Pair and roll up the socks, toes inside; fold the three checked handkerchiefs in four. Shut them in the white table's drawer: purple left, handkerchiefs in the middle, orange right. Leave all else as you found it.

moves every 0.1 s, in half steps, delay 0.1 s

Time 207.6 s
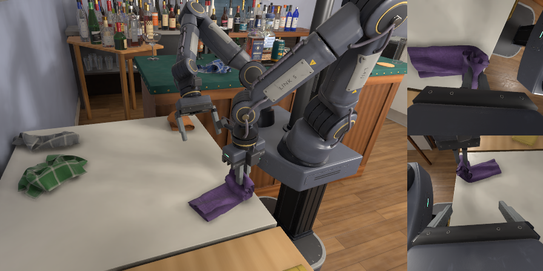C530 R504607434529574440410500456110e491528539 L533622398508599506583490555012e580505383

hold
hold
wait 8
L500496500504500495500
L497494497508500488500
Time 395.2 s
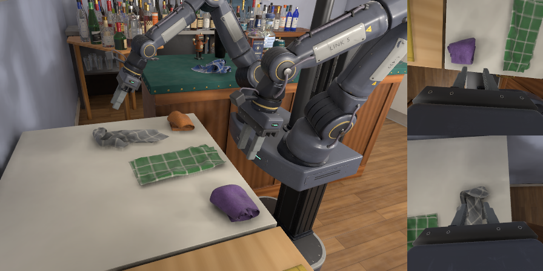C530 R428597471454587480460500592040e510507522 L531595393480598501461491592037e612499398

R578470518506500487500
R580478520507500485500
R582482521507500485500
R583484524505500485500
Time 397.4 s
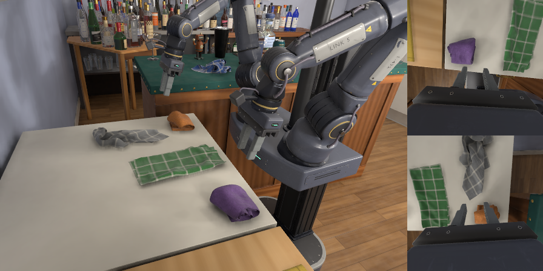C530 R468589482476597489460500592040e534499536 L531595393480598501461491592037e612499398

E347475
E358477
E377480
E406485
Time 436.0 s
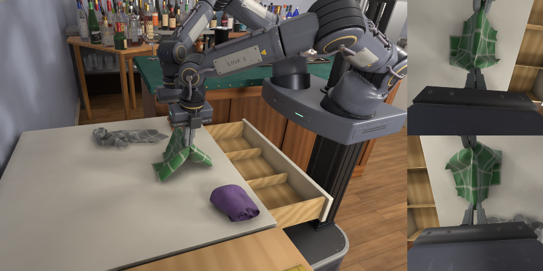C530 R482603448505599486407500463007e516505513 L494603418494599515593500537001e567514390

R533454519500502500500 L532454518e522466498
R543466523 L539466521500502500500
R548478525500502500500 L546478524
R551488528501502498500 L551488528500502500500
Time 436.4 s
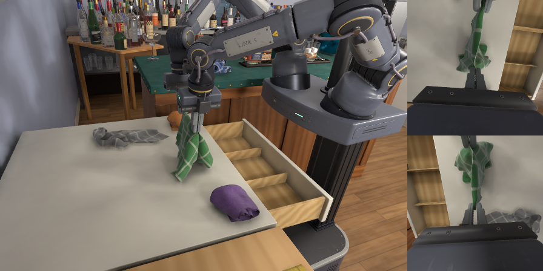C530 R490593452505599486407499464007e522493520 L501593422494599515594500535001e573503389

R553494529 L553494529
R553496529500502500500 L551496528501502498500
R545498523 L543498523
R530498516e504492517 L530498516
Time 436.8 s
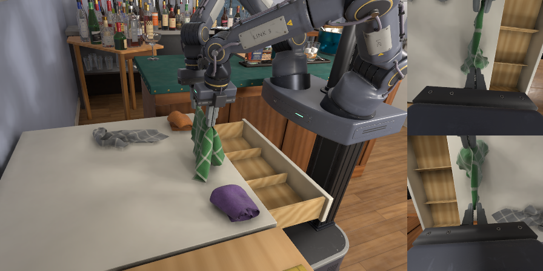C530 R500592457505599486406500465007e525488524 L511592428494599515594500535001e577499389

R514500508e498500510 L517500506
R505500504
hold
hold
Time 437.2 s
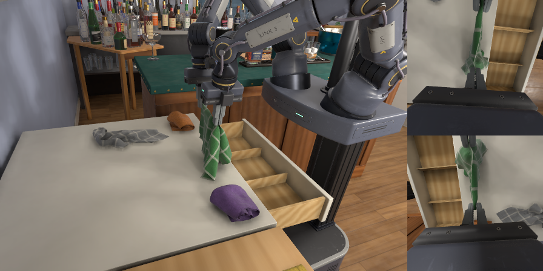C530 R504592460505599486406500466007e526487526 L515592429495599515594500534001e579497389

hold
hold
hold
hold
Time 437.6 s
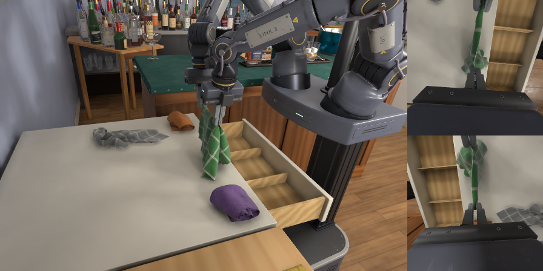C530 R504592460505599486406500466007e526487526 L515592429495599515594500534001e579497389

hold
hold
hold
hold
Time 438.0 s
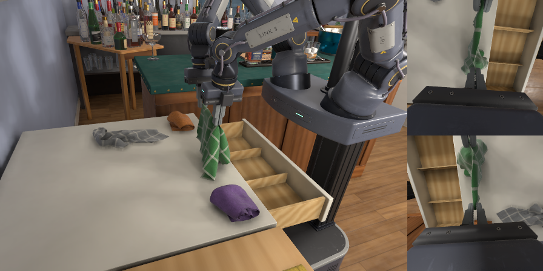C530 R504592460505599486406500466007e526487526 L515592429495599515594500534001e579497389

hold
hold
hold
hold
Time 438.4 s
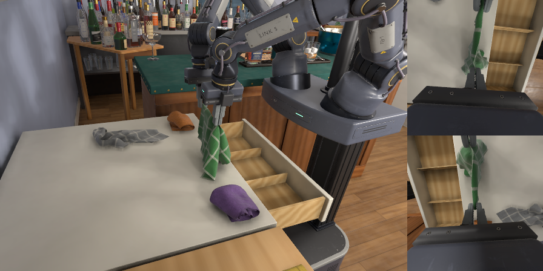C530 R504592460505599486406500466007e526487526 L515592429495599515594500534001e579497389

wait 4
R492488493499500502500 L493488495499500504500
R483478483499500504500 L484478485498498506500
R476468472498498506500 L477466476498498506500
R472462466497498507500 L475462469497496507500
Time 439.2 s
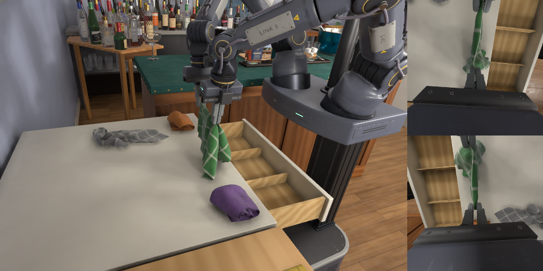C530 R502590458504599485406498466007e526487525 L513590428493599514594502535001e580496389

R471458459496498509500 L473458464496494509500
R471460457496498509500 L473460460496494509500
R474462456495498509500 L475462458499496508500
R475464454493500508500 L478464455498496510500
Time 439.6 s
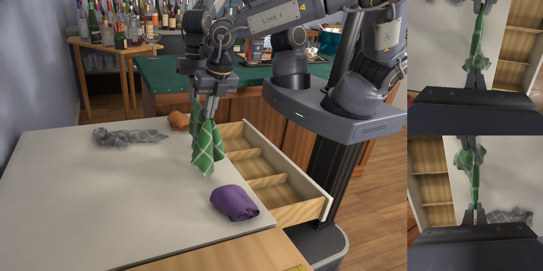C530 R494581448498598483407491464007e527487520 L506581419486598511592509538001e583493388

R481466450491500507500 L481466454498496510500
R483466449491498507500 L484466453500496511500
R485468445493498508500 L485468449500496511500
R486470446493500508500 L487470450500496511500
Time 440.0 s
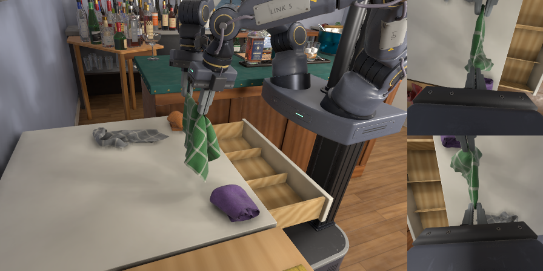C530 R490574437493597477408484464007e527488515 L502574409478597511590516541001e588492385

R491478456493500506500 L492478460501496509500
R494484470 L496484471500496506500
hold
R501496498 L501496496
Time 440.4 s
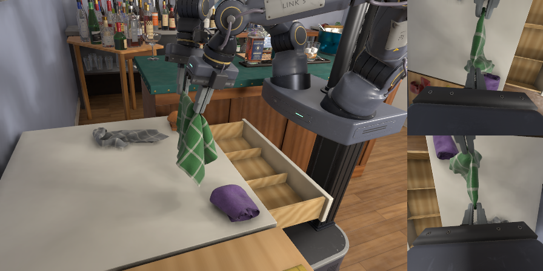C530 R488570428490596474409480464007e527489511 L500569401473596510588520544001e591492383

Le498508493
hold
R502500501499500502500
hold
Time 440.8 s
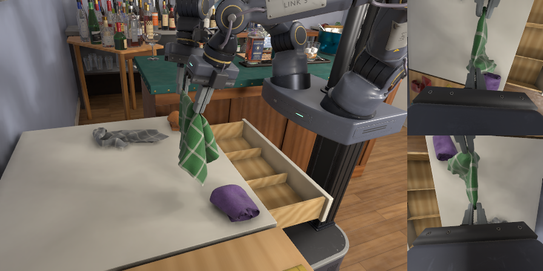C530 R488570428489596473409480464007e527489511 L500570400473596510588520544001e591492382

hold
hold
hold
hold
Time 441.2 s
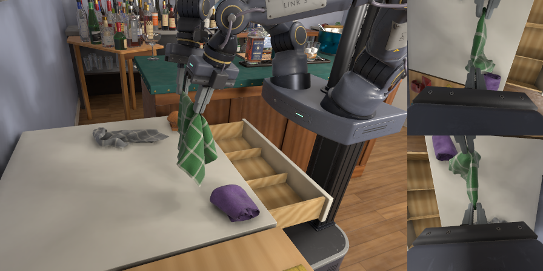C530 R488570428489596473409479464007e527489511 L500570400473596510588520544001e591492382

hold
hold
L501498503500500500536
hold
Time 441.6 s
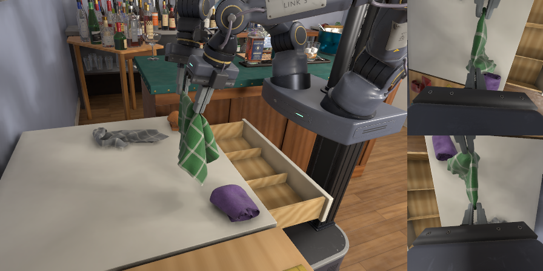C530 R488570428489596473409479464007e527489511 L500570400473596510588520544001e591492382

hold
hold
hold
hold
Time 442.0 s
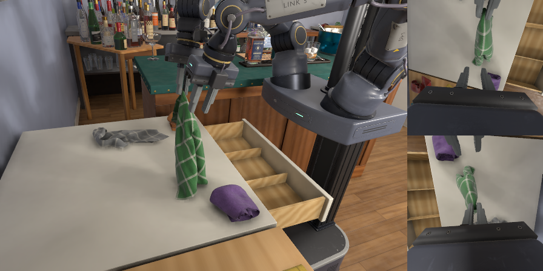C530 R488570428489596473409479464007e527489511 L500569401473596510588520544037e591493382

hold
hold
hold
hold
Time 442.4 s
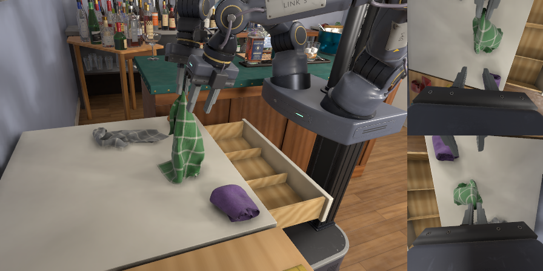C530 R488570428489596473409479464007e527489511 L500569401473596510588520544037e591492382

hold
hold
hold
hold
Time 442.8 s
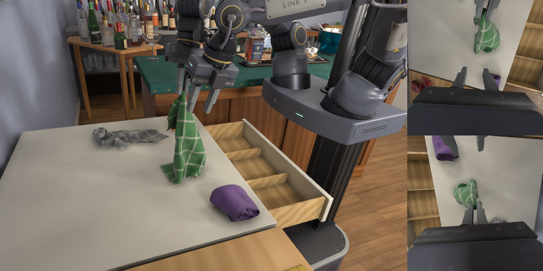C530 R488570428489596473409479464007e527489511 L500569401473596510588520544037e591492382

hold
hold
R502492501498500499500 L510490491
R501486498496500499500 L518480481
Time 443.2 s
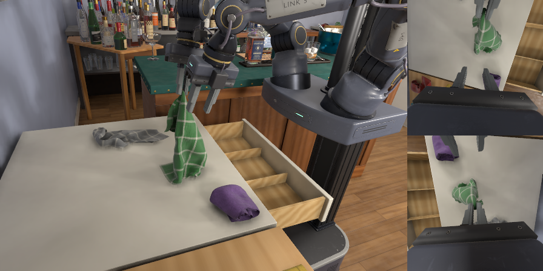C530 R488570428489596473409479464007e527489511 L500569400473596510588520544037e591492382

R503478493494500498500 L527472469501502498500
R502472488492500499500 L533468459501502496500
R504468484492502499500 L539472455501500496500
R505468481492502499500 L543482454501500496500
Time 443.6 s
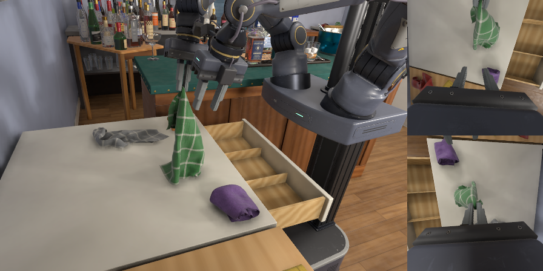C530 R488566426490595469409479465007e527488512 L505564394474596511588519543037e596490381

R509466476492500499500 L543492454502502494500
R511466472490500498500 L546498451500502494500
R510466468490500498500 L546502453500500494500
R512464464490502498500 L549504455500500494500
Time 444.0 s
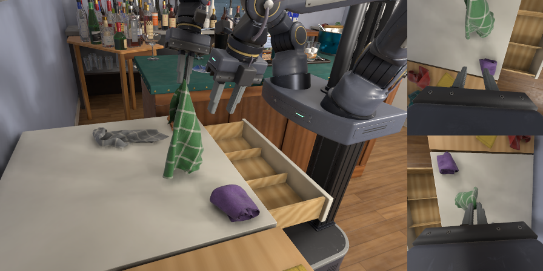C530 R489559421491593464408478467007e528487512 L514562384478597512589515542037e604489379

R516464459490502498500 L549508456500502494500
R516464457490500498500 L551512457500502494500
R517464455492500499500 L548516458500500494500
R518464453492502499500 L547520460500500494500
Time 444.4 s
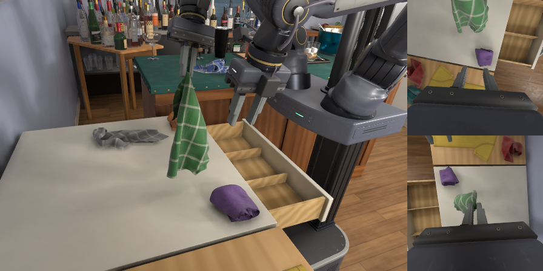C530 R492550411492590456408477470007e530488506 L525565372483598513590510542037e612488376

R520466452492502499500 L548524465500502494500
R518470453491500501500 L544526468500502494500e519514484
R514474464494500500500 L535524475
R511482476496500499500 L525518484501500498500
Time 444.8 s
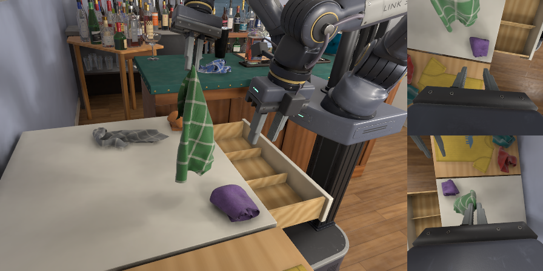C530 R496544400492587452407475472007e532489500 L535570364487598514591506541037e616490373

R505490491 L513506494
R503496499497500501500 L504500500
hold
hold
